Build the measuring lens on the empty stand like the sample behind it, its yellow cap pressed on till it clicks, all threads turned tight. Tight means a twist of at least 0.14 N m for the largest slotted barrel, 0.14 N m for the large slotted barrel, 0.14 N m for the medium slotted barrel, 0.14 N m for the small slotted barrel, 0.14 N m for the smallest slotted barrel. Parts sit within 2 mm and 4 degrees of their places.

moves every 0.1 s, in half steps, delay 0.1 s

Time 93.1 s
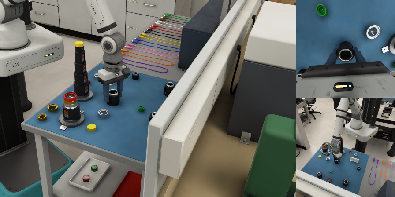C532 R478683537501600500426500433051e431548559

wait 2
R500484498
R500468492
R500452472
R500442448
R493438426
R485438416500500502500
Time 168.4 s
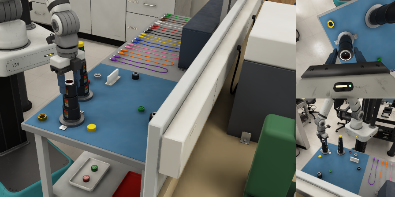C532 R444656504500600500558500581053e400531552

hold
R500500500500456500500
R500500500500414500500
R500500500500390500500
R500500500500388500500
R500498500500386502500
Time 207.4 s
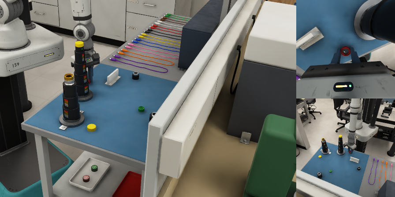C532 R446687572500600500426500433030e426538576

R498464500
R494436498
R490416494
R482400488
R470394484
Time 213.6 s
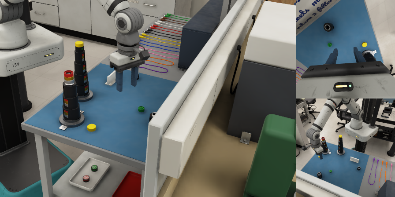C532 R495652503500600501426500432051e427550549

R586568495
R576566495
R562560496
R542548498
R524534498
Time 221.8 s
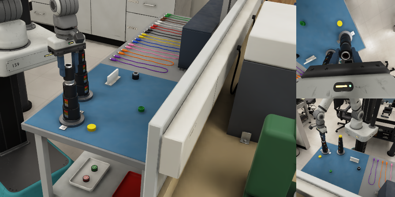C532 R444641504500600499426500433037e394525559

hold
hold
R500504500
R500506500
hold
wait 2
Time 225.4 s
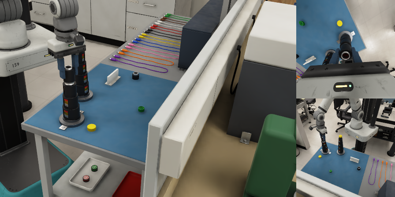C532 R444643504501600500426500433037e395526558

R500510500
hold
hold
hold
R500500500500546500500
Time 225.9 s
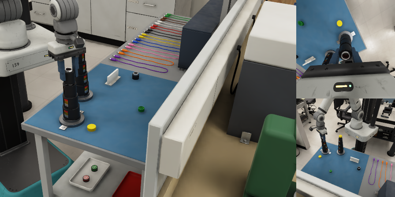C532 R444644504501600500426500433037e396527557

R500500500500592500500
R500500502500616500500
R500500502500616500500
R500500502500618498500
R500500500500620498500
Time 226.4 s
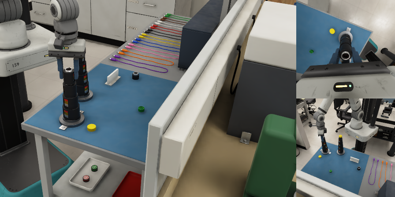C532 R444644504500600500400500506037e396527557

R500500500500620498500
R500500500500618498500
R500500500500618498500
R502500500500618498500
R502500500500618498500
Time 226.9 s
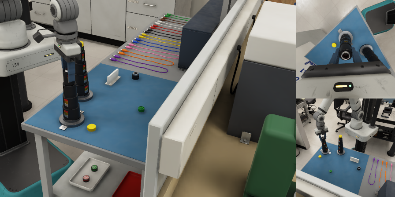C532 R444644504500600500454500589037e396527557

R502500500498618498500
R502500500498620498500
R502500500498612498500
R500500498498580498500
R500500498498542500510
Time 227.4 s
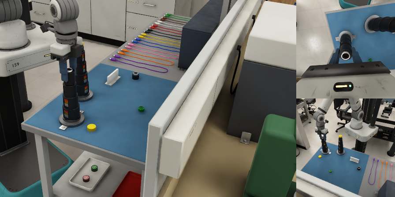C532 R444644504500600500548500588037e396527556

R500500498498514500509
hold
hold
R500500500500500500500
hold
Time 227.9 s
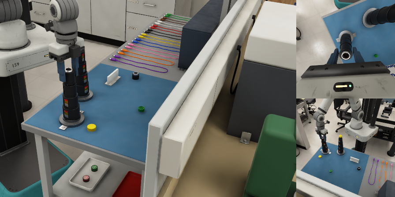C532 R444645504500600500558500582046e396527557

R500500500
hold
hold
R500500500500454500500
R500500500500406500500
R500500500500380500500
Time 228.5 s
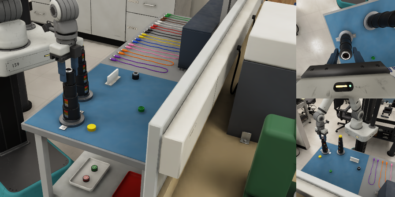C532 R444645504500600500541500591046e396527556

R500500502500380500500
R500498502500380502500
R500498500500380502500
R500500500500380500500
R500500500500380500500
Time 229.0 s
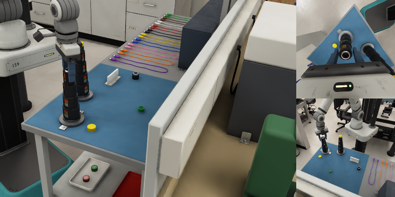C532 R444644504500600500442500581046e396527557

R500500500500380500500
R500500500500378502500
R500500500500378502500
R500500500500380500500
R500498500500380500500
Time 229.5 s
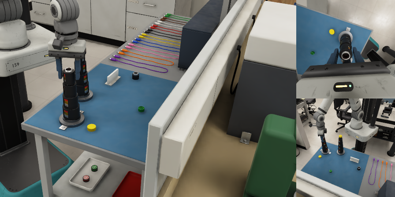C532 R444645504500600500400500490046e396527557

R500500500500380500500
R500500500500378502500
R500500500500380502500
R500498500500380502500
R500500500500380500500
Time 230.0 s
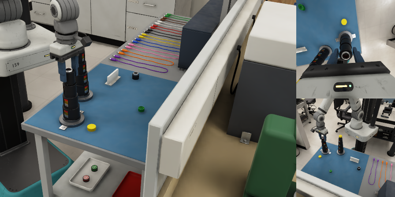C532 R444645504500600500458500409046e396527557

R500500500500378500500
R498500500500378500500
R500498500500380502500
R500500500500380502500
R500500500500380500500
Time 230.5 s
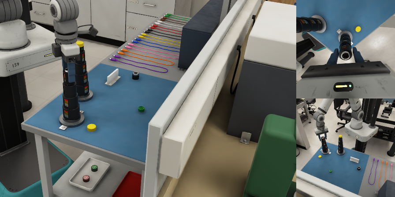C532 R444644504500600500557500418046e396527556

R500500500500380500500
R500498500500380500500
R500500502500378502500
R500500500500378500500
R500500500500388500500
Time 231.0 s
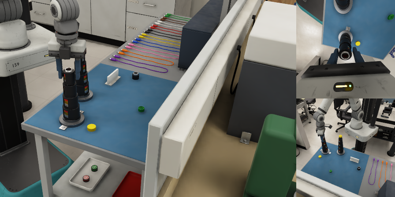C532 R444645504500600500600500509046e396527556

R498498500500426500500
hold
R500500500500494500500
R500500500500500500480
hold
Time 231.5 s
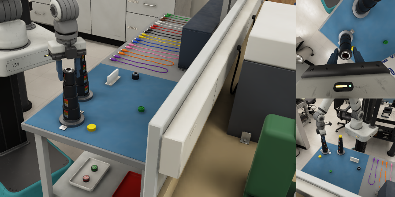C532 R444645504500600500587500550046e396527557

hold
hold
hold
hold
R500500500500546500500
R500500500500592500500
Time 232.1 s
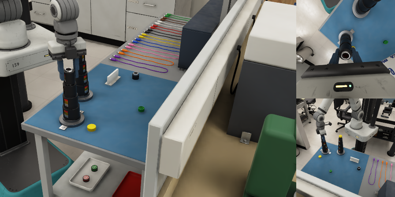C532 R444644504500600500587500549037e396527556

R500500500500618500500
R500500500500620500500
R500500502500620498500
R500500502498620498500
R502500500500620500500
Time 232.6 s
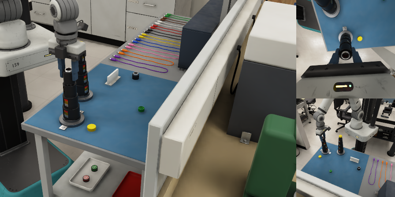C532 R444645504500600500588500452037e396527556

R502500500500620500500
R502500500500618498500
R502500500498618498500
R502500500500620498500
R502500500500620498500
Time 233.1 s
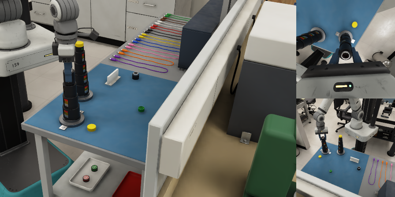C532 R444645504500600500504500400037e396527556

R502500500500620498500
R502500500498620500500
R502500498500620500500
R500500498500620498500
R500500498500620498500
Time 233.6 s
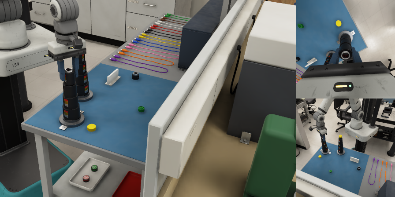C532 R444645504500600500422500437037e396527556

R500500498498620500500
R502500498500620500500
R500500500500620500500
R500500500500620498500
R500500500498620498500
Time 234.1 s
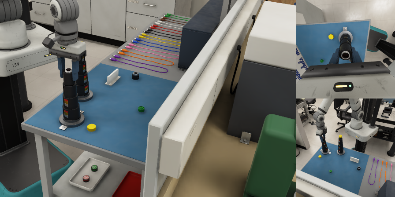C532 R444645504500600500410500544037e396527556

R500500500500620498500
R500500498500620498500
R500500498500620498500
R500500500498620500500
R500500500498620500500
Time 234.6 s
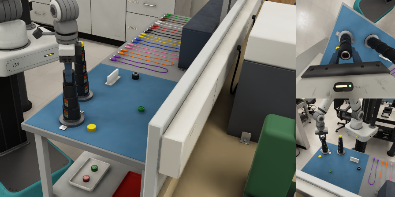C532 R444645504500600501493499600037e396527556

R500500500498612500500
R500500500498578498500
R500500500498540500510
R500500500498514500509
R500500500500504500500
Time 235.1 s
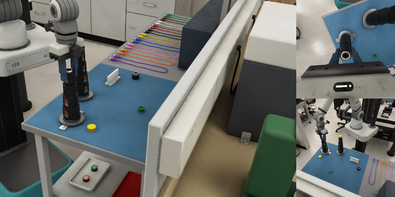C532 R444645504500600500557500582037e396527556

hold
hold
hold
R500500500498454500500
R500500500500408500500
R500500500500382502500
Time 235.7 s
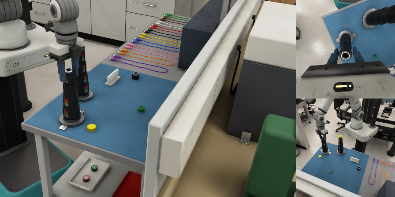C532 R444645504500600500550500587046e396527556

R500500500500380502500
R500500500500380500500
R498498500500380500500
R498498498500380500500
R500500500500378502500
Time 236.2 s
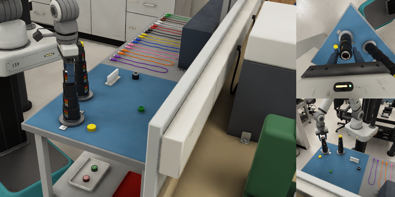C532 R444645504500600500451500587046e396527556

R500500500500378502500
R500500500500380500500
R500498500500380500500
R500500500500380502500
R500500500500380502500
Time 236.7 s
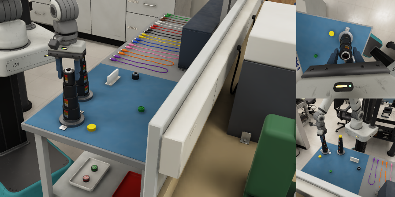C532 R444645504500600500400500501046e396527556

R500500500500380502500
R498500500500378500500
R500500500500378500500
R500500500500380502500
R500500500500380502500
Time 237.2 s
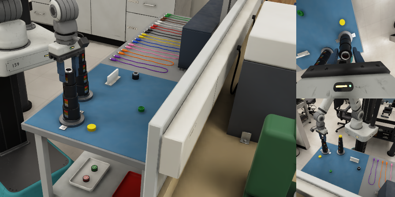C532 R444645504500600500449500414046e396527556

R500500500500380502500
R500498500500380500500
R500498500500380500500
R500500500500380500500
R500500500500378502500
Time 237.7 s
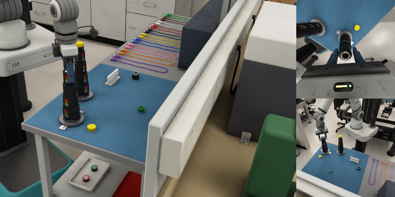C532 R444645504500600500548500412046e396527556

R500500500500378502500
R500500502500380500500
R498500502500380500500
R500498500500380500500
R500498500500386500500
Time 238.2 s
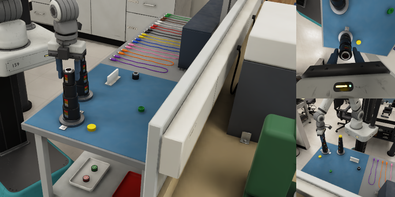C532 R444645504500600500600500497046e396527556

R500500500500426500500
R500500500500470500500
R500500500
R500500500500500500480
hold
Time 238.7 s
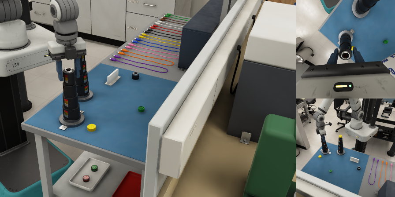C532 R444645504500600500587500549046e396527556

hold
hold
hold
hold
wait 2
R500500500500546500500
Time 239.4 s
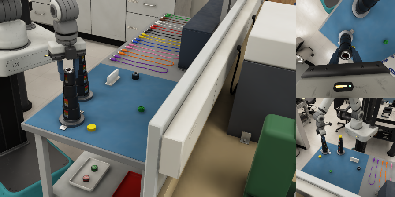C532 R444645504500600500587500549037e396527556

R500500500500592500500
R500500500500618500500
R500500500500618500500
R500500500500618498500
R500500500500620498500
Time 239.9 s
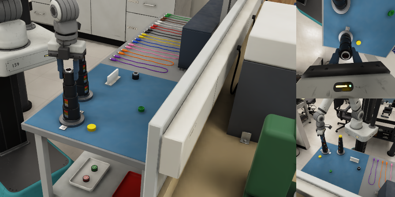C532 R444645504500600500598500481037e396527556

R500500500500620498500
R502500500498620500500
R502500500498620498500
R500500498498620498500
R500500498498620498500
